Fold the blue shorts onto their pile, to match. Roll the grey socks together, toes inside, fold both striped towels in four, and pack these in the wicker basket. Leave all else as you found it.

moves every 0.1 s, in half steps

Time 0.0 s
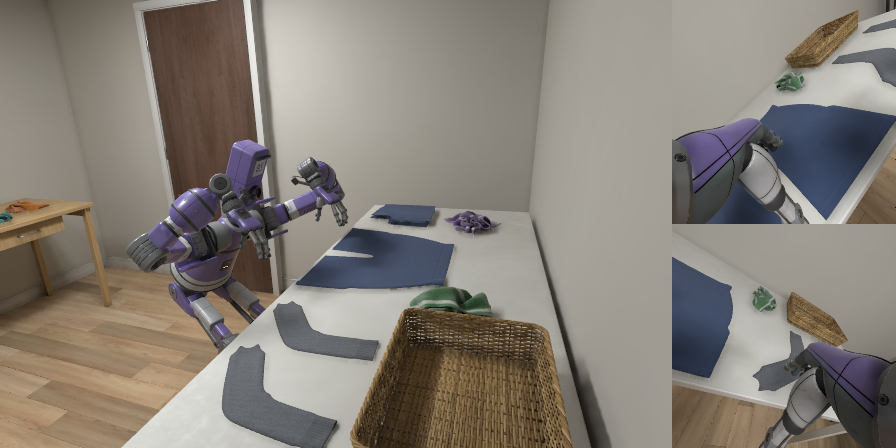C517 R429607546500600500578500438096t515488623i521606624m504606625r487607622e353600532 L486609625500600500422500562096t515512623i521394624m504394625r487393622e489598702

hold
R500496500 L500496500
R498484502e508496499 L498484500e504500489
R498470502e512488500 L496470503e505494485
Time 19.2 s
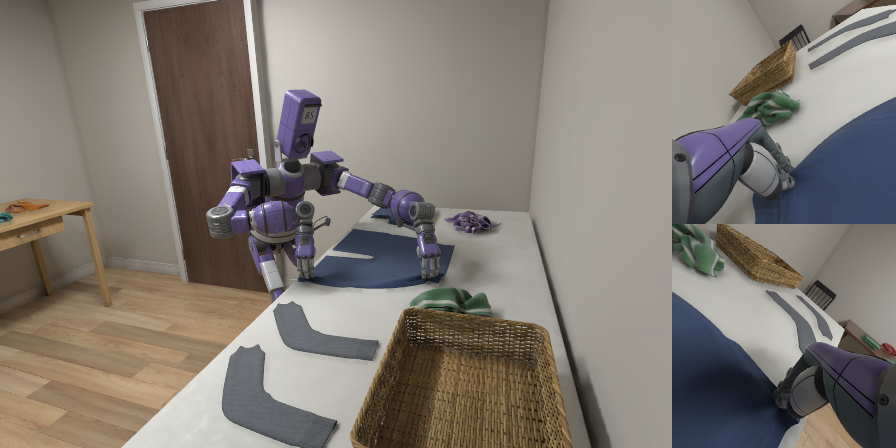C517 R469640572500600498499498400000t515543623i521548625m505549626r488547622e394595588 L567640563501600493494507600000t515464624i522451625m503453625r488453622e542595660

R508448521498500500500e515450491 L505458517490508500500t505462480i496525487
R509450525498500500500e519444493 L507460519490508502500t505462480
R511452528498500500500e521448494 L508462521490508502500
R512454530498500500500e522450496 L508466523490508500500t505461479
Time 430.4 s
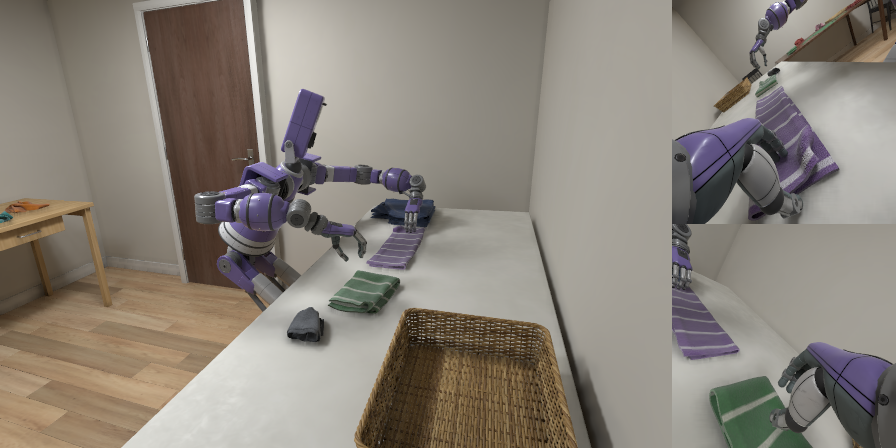C517 R506616552531595503595469509032t515523624i521570625m504570625r487570622e396574559 L576644695496599488534512593057t516489624i521418626m504417626r487416621e527591759

L500502498t499495500i500505500m500505500r500505500
L499502496t499496500m500506500r500505500
L499502494i500505500m500506500r500505500
L497502494t500496500i500505500m500506500r500505500
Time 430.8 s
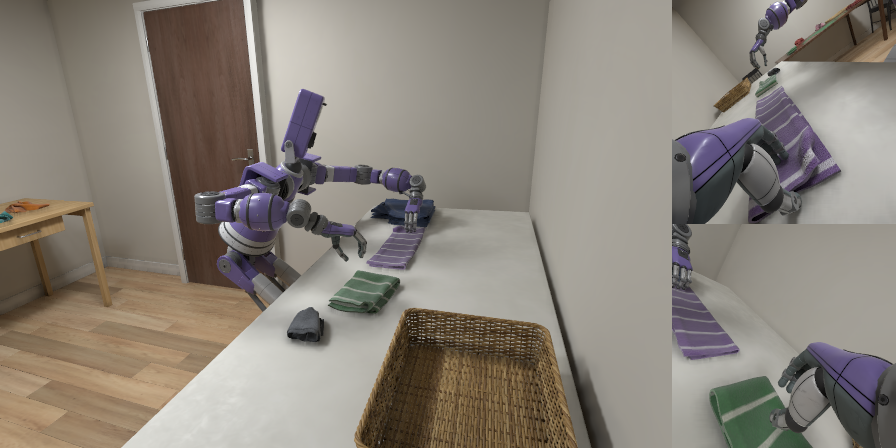C517 R506616552531595503595469509032t515523624i521570625m504570625r487570622e396574559 L576644695496599488534512593048t515486625i521423626m504423626r487422621e527591758

Lt500496500i500505500m500506500r500505500
L499502496t500495500i500506500m500506500r500505500
L499502496t500495500i500506500m500506500r500505500
L499502494t500495500i500506500m500506500r500505500
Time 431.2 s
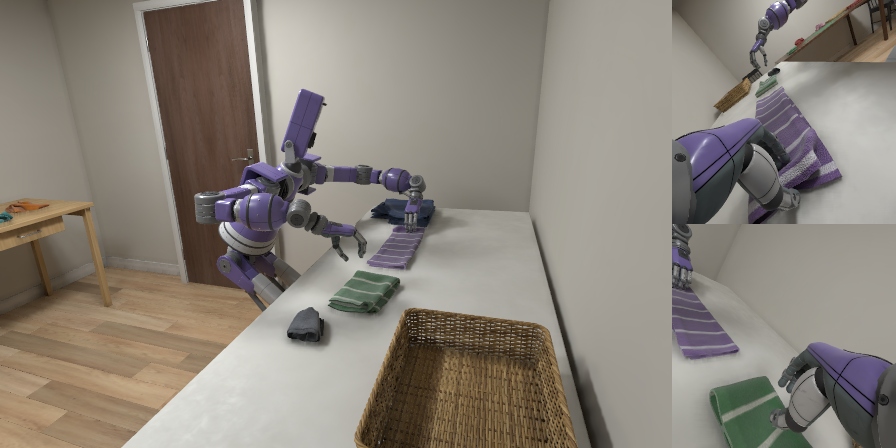C517 R506616552531595503595469509032t515523624i521570625m504570625r487570622e396574559 L575644694496599488533513593037t515481625i521429626m504430626r487429621e527591758

Lt500495500i500506500m500507500r500505500
L497502496t500494500i500506500m500507499r500505500
L497500496t500494500i500506500m500507499r500505500
L499500496t500494499i500507499m500507499r500505500
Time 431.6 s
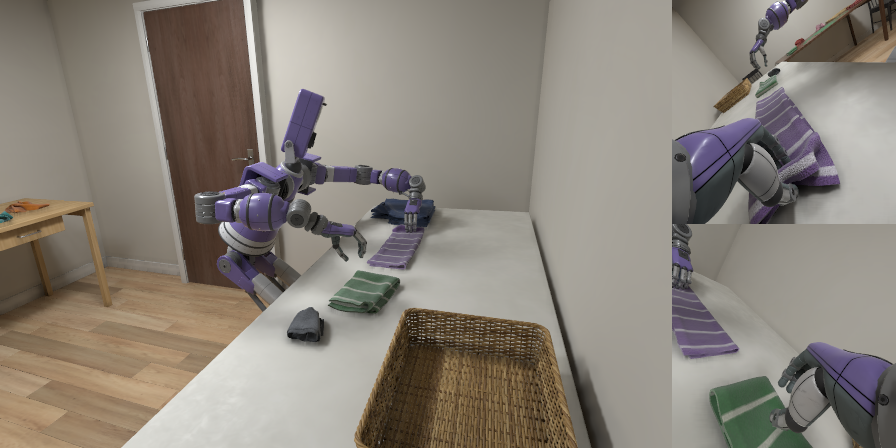C517 R506616552531595503595469509032t515523624i521570625m504570625r487570622e396574559 L575644693496599488533513593024t515475625i521436626m504436626r487435622e527591758

L499500496t500494500i500507500r500505500
L499502496t500494500i500507500m500506500r500505500
L499502496i500506500m500505500r500505500
L499502494t500493499i500508499m500506499r500505500
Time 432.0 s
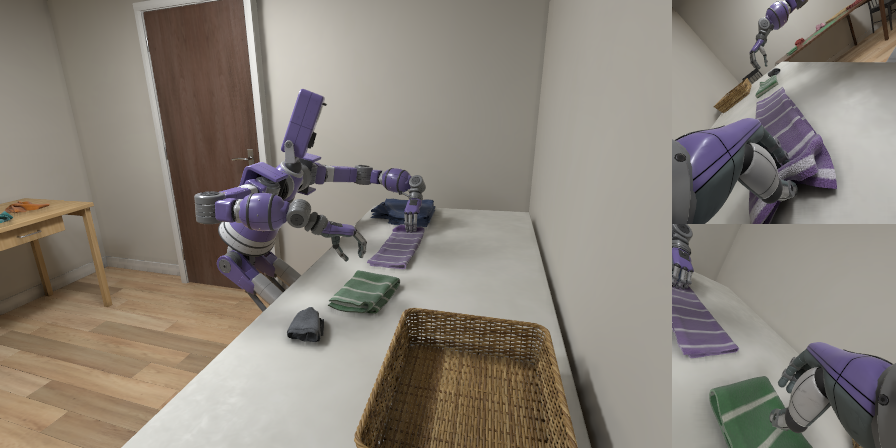C517 R506616552531595503595469509032t515523624i521570625m504570625r487570622e396574559 L575644692496599488534513593015t515472625i521442626m504442626r487441622e527591758

L497502494t500492499i500508499m500506499r500505500
L497502494t501491499i500508499m500506499r500505500
Li499507499m500505500r500505500
Lt501497499i499507498m500506500r500505500
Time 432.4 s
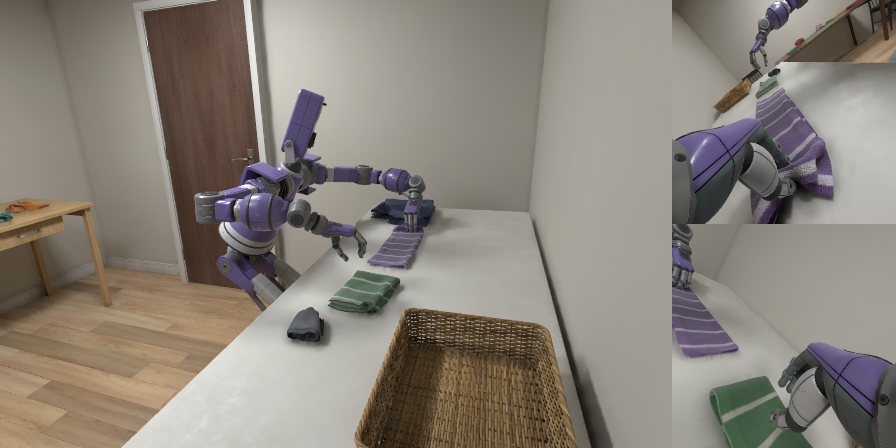C517 R506616552531595503595469509032t515523624i521570625m504570625r487570622e396574559 L574643691496599488534513593008t514470625i521447626m504446626r487447622e527591758

Li499504499m500506499r500505500
Lt502493499i500504499m500502499r500506500
Lt503477494i499511496m500505497
Lt505463485i498520491m501509494
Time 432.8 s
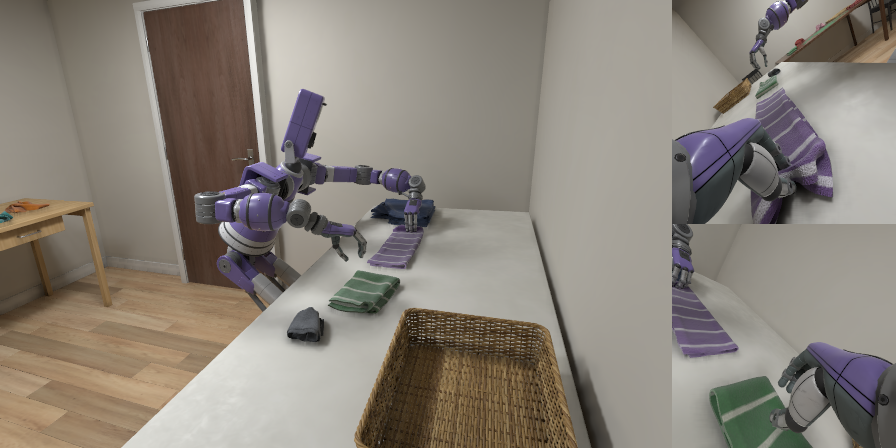C517 R506616552531595503595469509032t515523624i521570625m504570625r487570622e396574559 L574643691496599488534513593006t514469625i521449626m504447626r487452622e527591758

Lt507455477i497526487m501513493
Lt507456477
hold
Li497525487m503514493
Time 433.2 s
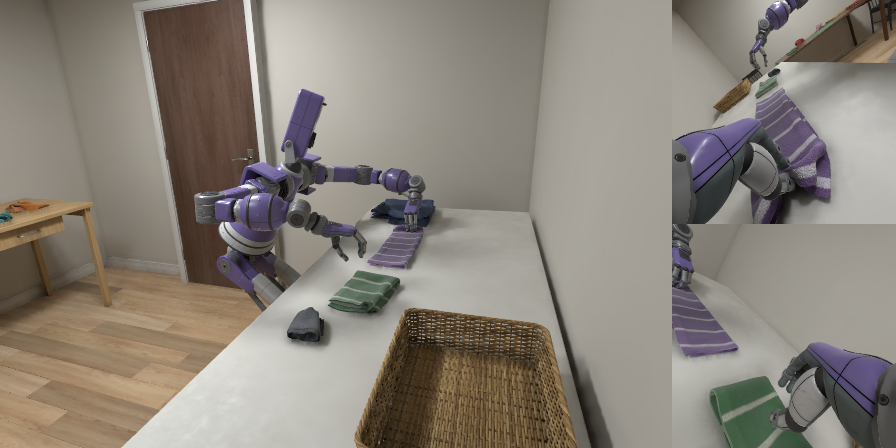C517 R506616552531595503595469509032t515523624i521570625m504570625r487570622e396574559 L574644691496599488534513593003t514467625i521450625m501448626r487453622e527591758

L500492500502500500500t507456477
L499478496
L496458491504500499500
L493440485504500499500m502515492e506466499
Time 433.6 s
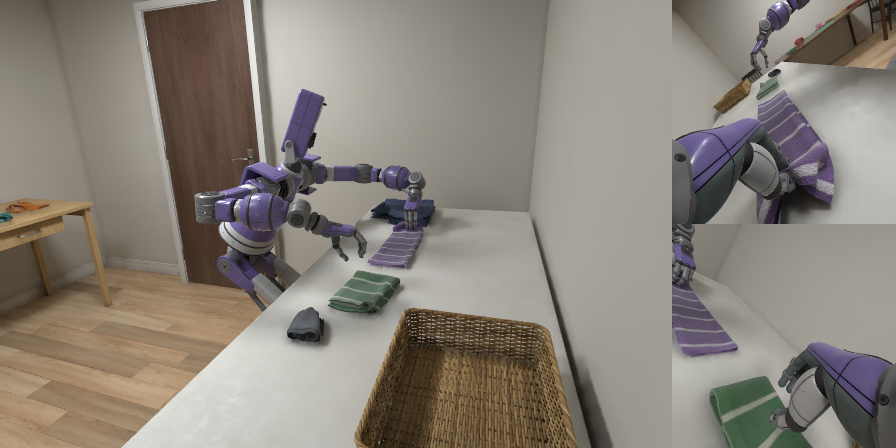C517 R506616552531595503595469509032t515523624i521570625m504570625r487570622e396574559 L574638690496599490534511594003t514467625i521450625m503447626r487453622e528589758

L492430479506500497500
L489430475506500497500
L486432470506500499500i496526486m504514493
L486434466506500499500
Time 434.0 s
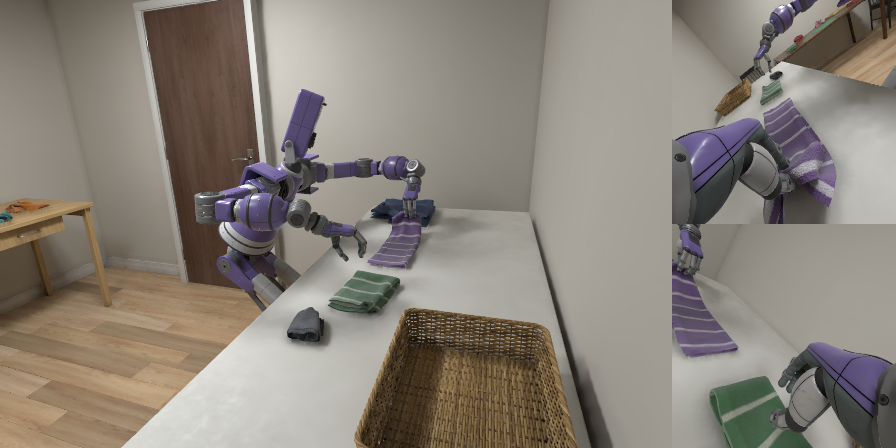C517 R506616552531595503595469509032t515523624i521570625m504570625r487570622e396574559 L572623685498600494534506594003t514467625i522451625m502448626r487453622e529582757

L484440458506500499500t507455477
L484444454506500497500m503515492
L481448449506502497500e511468472
L480452445506500499500e510464468
